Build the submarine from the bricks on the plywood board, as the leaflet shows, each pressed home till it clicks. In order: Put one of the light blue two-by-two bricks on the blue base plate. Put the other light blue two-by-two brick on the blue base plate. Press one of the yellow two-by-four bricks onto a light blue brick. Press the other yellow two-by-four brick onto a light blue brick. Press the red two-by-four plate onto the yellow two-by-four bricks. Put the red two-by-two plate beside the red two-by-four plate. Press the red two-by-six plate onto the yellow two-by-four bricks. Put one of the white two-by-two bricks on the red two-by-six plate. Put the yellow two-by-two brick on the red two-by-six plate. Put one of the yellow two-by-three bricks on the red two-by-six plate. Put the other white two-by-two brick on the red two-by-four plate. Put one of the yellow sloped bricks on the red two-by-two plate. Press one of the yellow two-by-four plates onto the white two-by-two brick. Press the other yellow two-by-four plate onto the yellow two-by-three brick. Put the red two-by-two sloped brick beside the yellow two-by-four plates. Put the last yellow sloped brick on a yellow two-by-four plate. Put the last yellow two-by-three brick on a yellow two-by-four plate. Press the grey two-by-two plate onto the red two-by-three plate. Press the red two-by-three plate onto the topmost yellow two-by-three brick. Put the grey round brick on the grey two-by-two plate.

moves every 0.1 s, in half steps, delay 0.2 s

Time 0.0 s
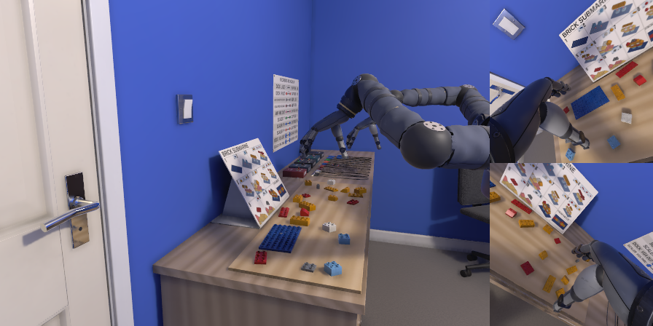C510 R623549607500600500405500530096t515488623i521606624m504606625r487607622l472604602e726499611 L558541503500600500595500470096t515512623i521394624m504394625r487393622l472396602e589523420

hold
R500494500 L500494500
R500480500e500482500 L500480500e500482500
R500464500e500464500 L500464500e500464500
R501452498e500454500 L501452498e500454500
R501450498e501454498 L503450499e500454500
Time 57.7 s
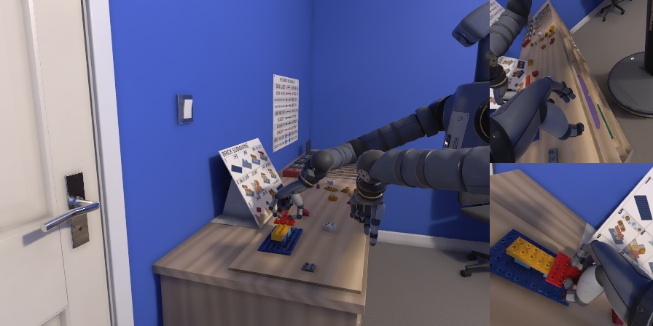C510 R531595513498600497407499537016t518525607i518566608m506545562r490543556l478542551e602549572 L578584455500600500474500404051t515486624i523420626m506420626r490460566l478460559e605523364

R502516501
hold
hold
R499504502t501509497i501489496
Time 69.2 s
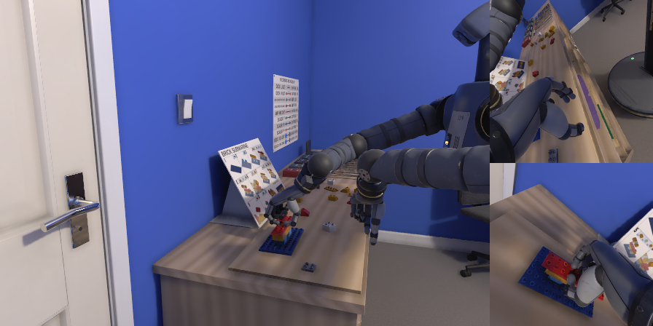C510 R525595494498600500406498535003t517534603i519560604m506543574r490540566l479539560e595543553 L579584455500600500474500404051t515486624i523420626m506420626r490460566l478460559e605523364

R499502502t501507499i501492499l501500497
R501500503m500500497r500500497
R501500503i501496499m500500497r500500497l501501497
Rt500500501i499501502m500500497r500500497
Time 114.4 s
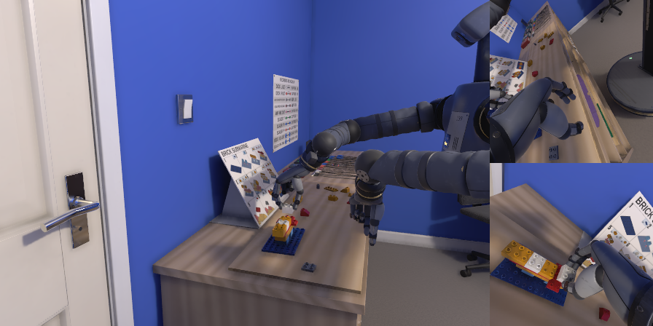C510 R531581507500600500406500535025t514525624i522565625m505566625r490543556l478542551e594530570 L577584453500600500472500404046t515484624i523423626m506423625r490459566l478461559e607526363

R497524501500502500500
R500524500e501506498
R500520500
R499514497
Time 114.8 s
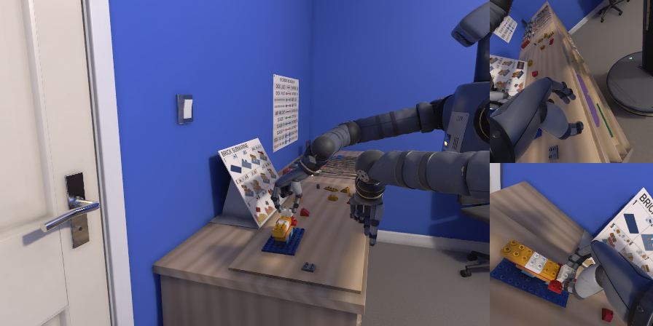C510 R531585507500600500407500536025t514525624i522565625m505566625r490543556l478542551e594532569 L577584453500600500472500404046t515484624i523423626m506423625r490459566l478461559e607526363

R498508495
R497504494
hold
R496502500
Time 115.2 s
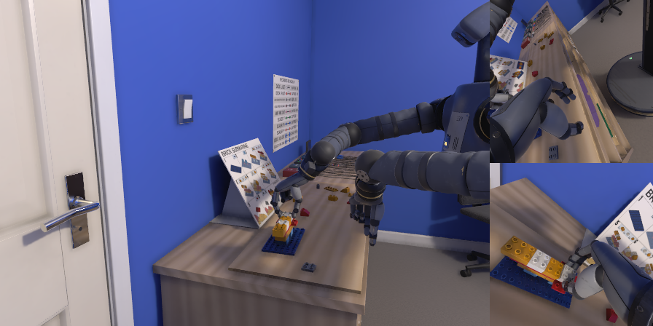C510 R530588507500600500407500536025t513525624i522565625m505566625r490543556l478542551e594533567 L577584453500600500472500404046t515484624i523423626m506423625r490459566l478461559e607526363

R500502500
R507502499
R504502500
R500504500
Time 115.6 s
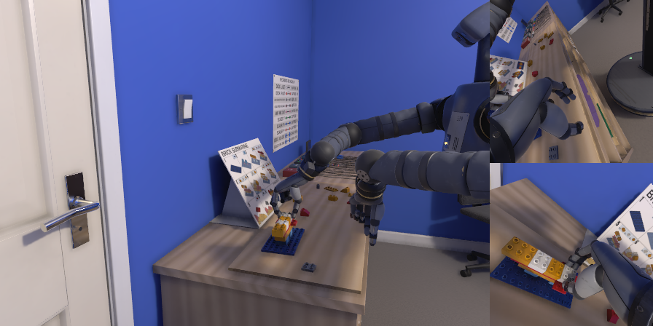C510 R530588506500600500407500537025t513526624i522565625m505566625r490543556l478542551e594533568 L577584453500600500472500404046t515484624i523423626m506423625r490459566l478461559e607526363

R499514502
R499524502
R499524502
hold
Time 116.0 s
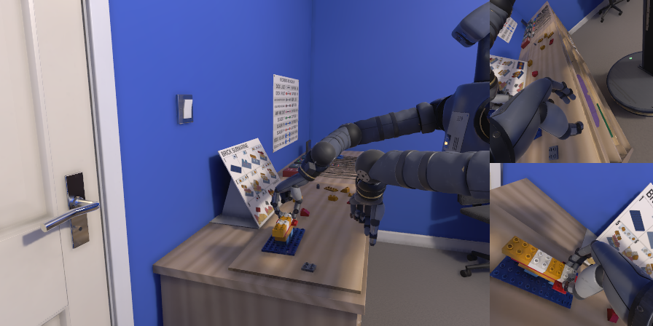C510 R530589506500600500407500536025t513525624i522565625m505566625r490543556l478542551e595534567 L577584453500600500472500404046t515484624i523423626m506423625r490459566l478461559e607526363

hold
R499508502t504530489i499485495m500487495
R499498502t501511498i500495499m500495499
R499496502t500499500i500501500m500501500
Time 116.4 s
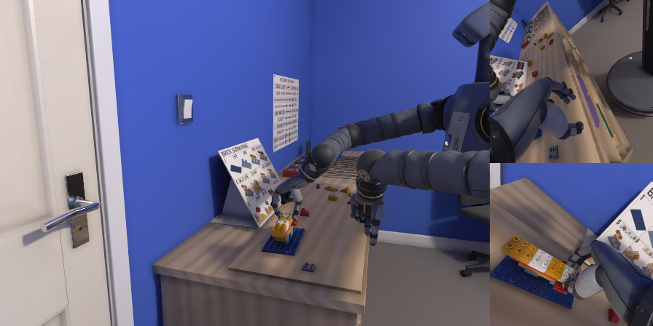C510 R530589506500600500407500537025t513525624i522565625m505566625r490543556l478542551e595534567 L577584453500600500472500404046t515484624i523423626m506423625r490459566l478461559e607526363

R501492503t500498500i499502500m500502500
R509476514t500498500i499503500m500503500
R518460530t500497500i499504500m500504500e507476538
R537468563500502500500t501490500i501512500m500512500r500498503l500498504e523480569
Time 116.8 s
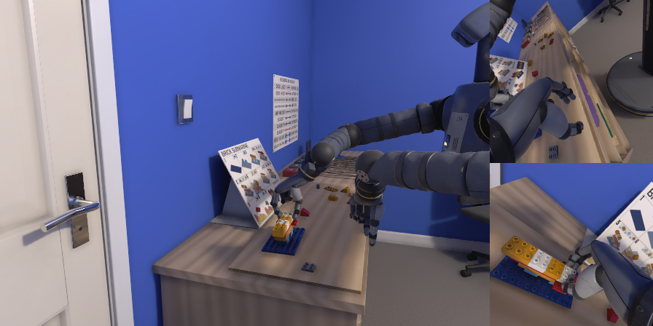C510 R531587508500600500407500537030t513522624i522567625m505568625r490543556l478542551e595533569 L577584453500600500472500404046t515484624i523423626m506423625r490459566l478461559e607526363

R555488593500506500500m500510500r500497504l500499503e543494595
R565500604498508499500t501494500m501507500r500499505l501498506e555498601
R567506608498510499500t501498500i501503500r500499503e562498596
R568510606501512498500l500500503e569500591
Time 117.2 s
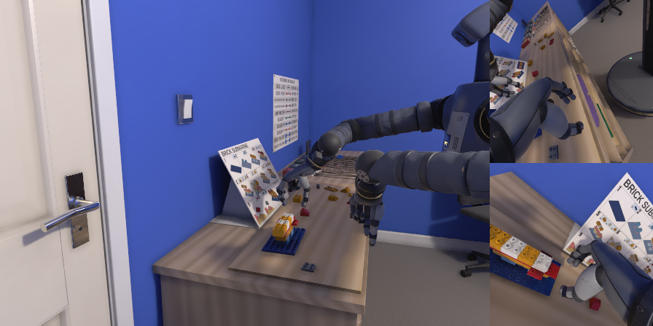C510 R541582525499600500408500540050t514514624i523579625m506579625r490541560l478540554e603530587 L577584453500600500472500404046t515484624i523423626m506423625r490459566l478461559e607525363

R566512605501510498500r500500502l500500502e577498586
R565512607501510498500r500500502l500500502e584494581
R565510607501510498500r500500502l501499502e594490579
R566510605500510500500r500500502e598488568
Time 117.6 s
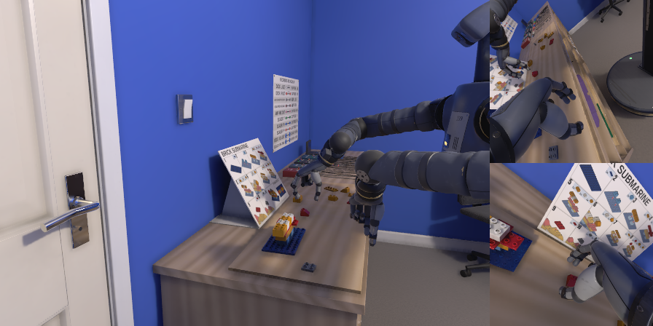C510 R556585548499600500412500547051t515513625i523579626m506579625r490541563l478540558e620530607 L577584453500600500472500404046t515484624i523423626m506423625r490459566l478461559e607526363

R566512605500512500500m500501500r500500502e605484562
R566510605501512498500r500500502
R566510605501510498500
R564510606500510500500
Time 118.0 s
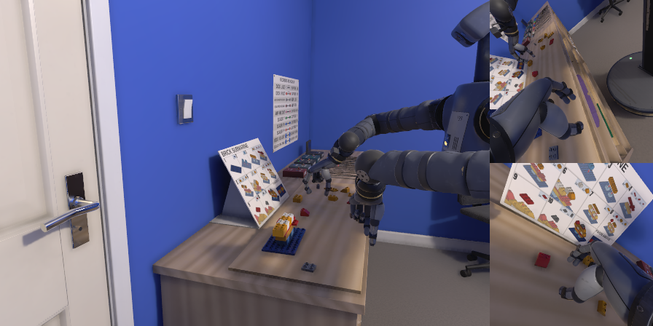C510 R570587572499600500416500554051t515513625i523580626m506580625r490540565l479539559e642526620 L577584453500600500472500404046t515484624i523423626m506423625r490459566l478461559e607526363

R564510606500510500500
R565514604500508500500
R560518595500506500500
R546526572
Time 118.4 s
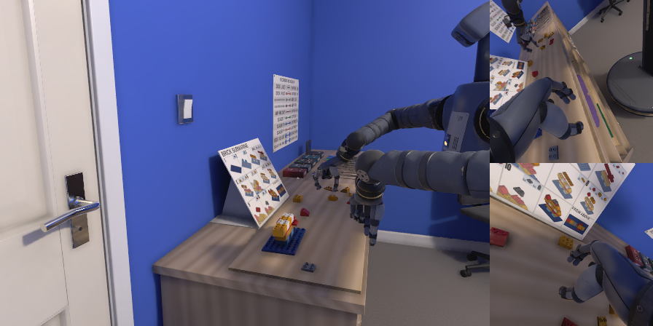C510 R584589595499600500420500560052t515513625i523580626m506580625r490540566l479539559e668520626 L577584453500600500472500404046t515484624i523423626m506423625r490459566l478461559e607526363

R528532545
R511524522
hold
R500500500
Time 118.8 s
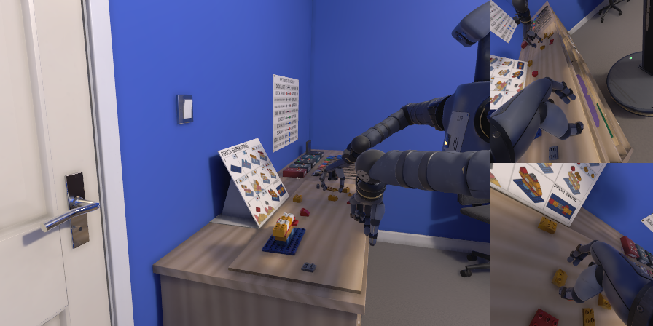C510 R591595606499600500421500561052t515513625i523580626m506580625r490540566l479539559e679517626 L577584453500600500472500404046t515484624i523423626m506423625r490459566l478461559e607526363

hold
R501500498501502498500
R503504495501504498500
R502510492500506500500
R504522493
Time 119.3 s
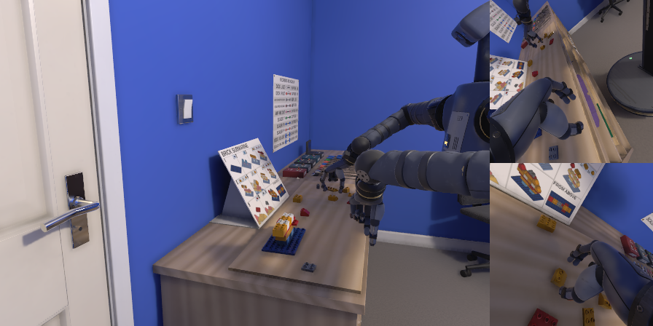C510 R592595606500600500421500562052t515513625i523580626m506580625r490540566l479539559e678518626 L577584453500600500472500404046t515484624i523423626m506423625r490459566l478461559e607526363

R502532496500502500500
R500530500
R502524501
R500512500
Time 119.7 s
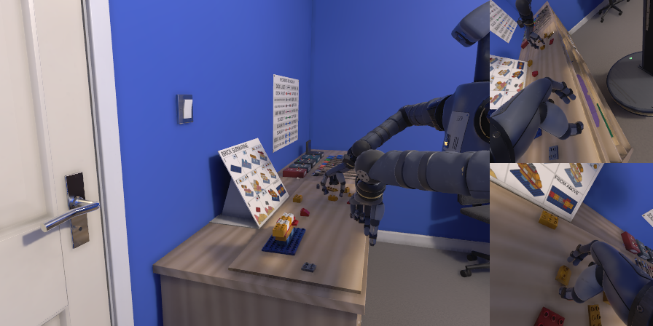C510 R592600604500600500423500564052t515513625i523580626m506580625r490540566l479539559e675520626 L577584453500600500472500404046t515484624i523423626m506423625r490459566l478461559e607526363

hold
R500500500
hold
Rt500505500i500496500m500496500
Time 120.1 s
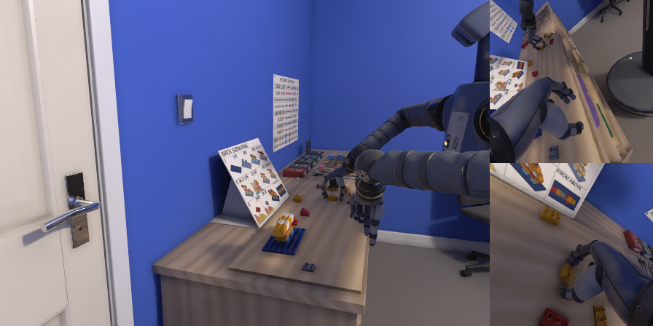C510 R592603605500600500423500564052t515513625i523580626m506580625r490540566l479539559e675520626 L577584453500600500472500404046t515484624i523423626m506423625r490459566l478461559e607526363

Ri500495500m500495500
Rt500505500i500495500
Rt500505500i500494500m500495500
Rt500504500i500495500m500495500
Rt500504500i500494500m500495500
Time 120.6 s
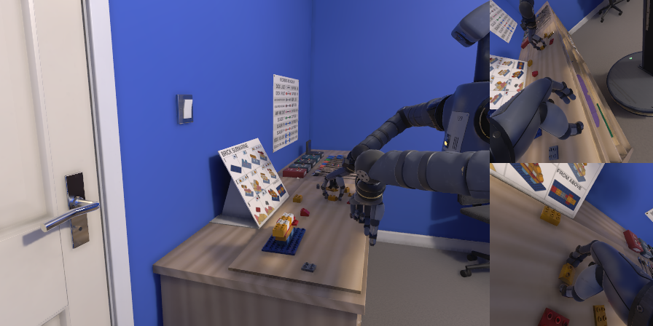C510 R592603605500600500423500564041t515519625i523574626m506575625r490540566l479539559e675520626 L577584453500600500472500404046t515484624i523423626m506423625r490459566l478461559e607526363

Rt500505500i500494500m500495500
Rt500505500i500494500m500495500
Rt500505500i500494500m500495500
Rt500501500i500498500m499500500
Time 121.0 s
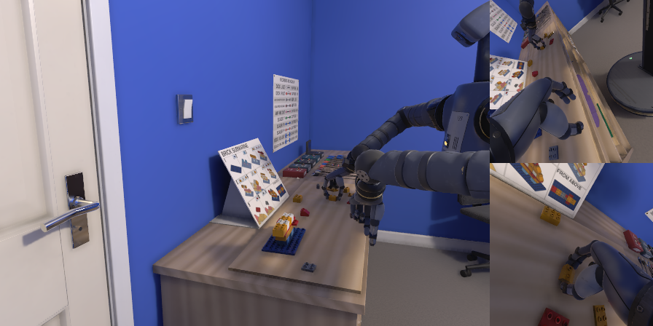C510 R592603605500600500423500564030t515523625i524567626m506569625r490540566l479539559e675520626 L577584453500600500472500404046t515484624i523423626m506423625r490459566l478461559e607526363

Rt501516496i499492498m500494498r500500499l500500499
Rt503530490i498486495m499488495r500500497l500500498
Rt505540483i497480492m499482492l501500497
Rm499482492r500500497
Ri497478492m500481492r500500497l501501497
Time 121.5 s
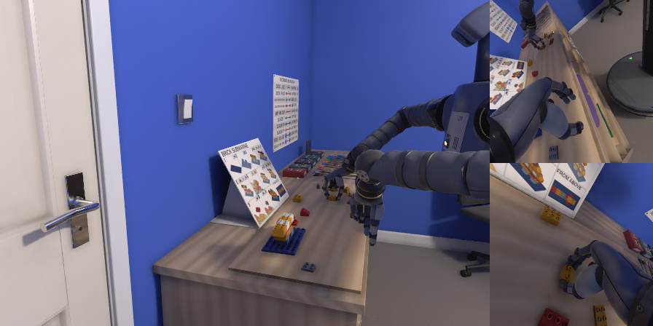C510 R592603605500600500423500564026t515526624i524566626m506567625r490540564l479539558e675520626 L577584453500600500472500404046t515484624i523423626m506423625r490459566l478461559e607526363

Rt505538484
Rr500500497l500500498
R499496497r500501497l500500498
R495474493
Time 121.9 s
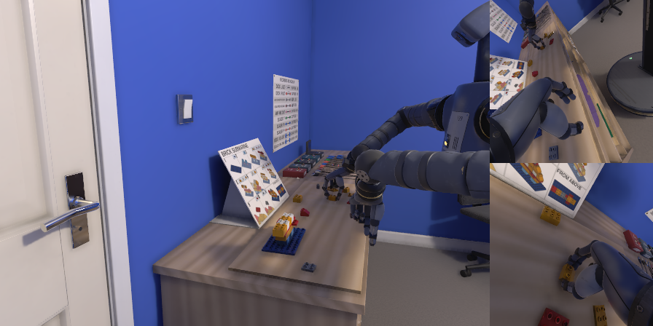C510 R592603605500600500423500564025t515526624i523566626m507567625r490540561l479540555e675520626 L577584453500600500472500404046t515484624i523423626m506423625r490459566l478461559e607526363

R486452479
R467448451500498500500i498478492r500501498l500501498e462504500
R448456423500494500500e427516497
R438468408501490498500e404522492
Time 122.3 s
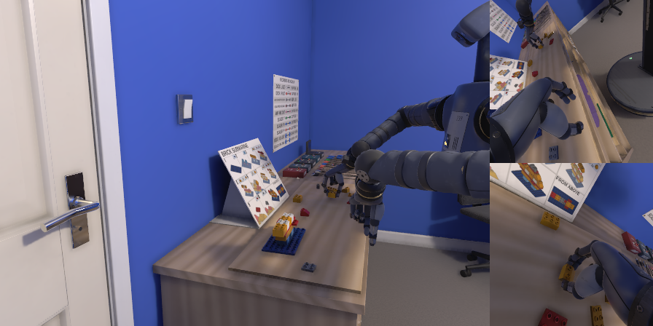C510 R590596601500600500423500564025t515526624i523566626m507567625r490541558l479540553e672520626 L577584453500600500472500404046t515484624i523423626m506423625r490459566l478461559e607526363

R437478401501488498500t504538483r499501499l500501499e393524484
R435480400500488500500
R437480401500488500500
R436480403500488500500
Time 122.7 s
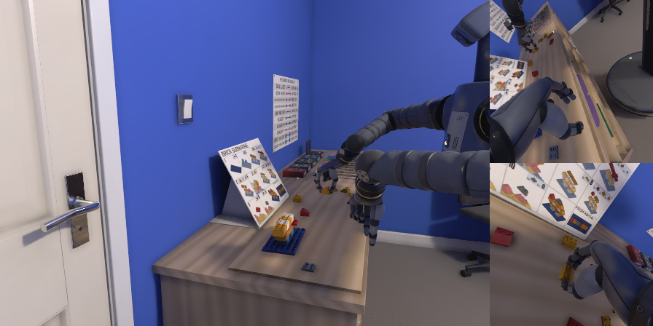C510 R577589581500600500418500558025t515526624i524566626m507567625r490542556l478541551e649525623 L577584453500600500472500404046t515484624i523423626m506423625r490459566l478461559e607526363

R434480402500488500500e396514449
R435482400500488500500e398506441
R435480400499488502500e405502436
R437482401499488502500
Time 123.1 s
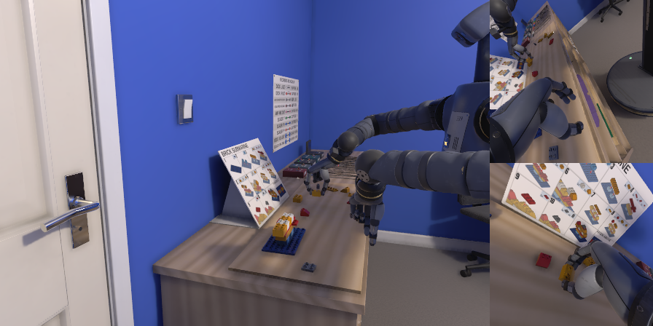C510 R563585559501600501413500550025t515526624i524566626m507567625r490542556l478541551e627528612 L577584453500600500472500404046t515484624i523423626m506423625r490459566l478461559e607526363

R436480403499490502500
R437480401500488500500
R437482401500488500500e430490418
R436488403499490502500
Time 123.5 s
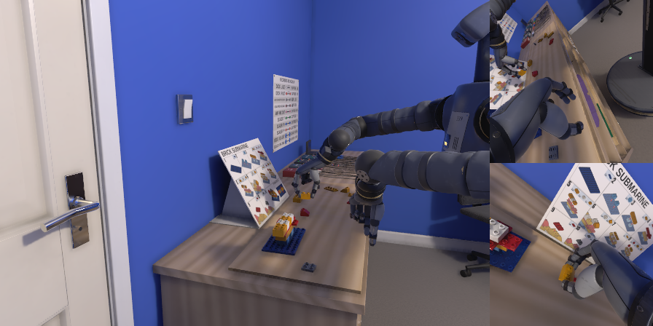C510 R548581538500600500410500543025t515526624i524566626m507567625r490542556l478541551e608529596 L577584453500600500472500404046t515484624i523423626m506423625r490459566l478461559e607526363

R441496410499494502500
R458512435
R477526463499498502500
R491522486
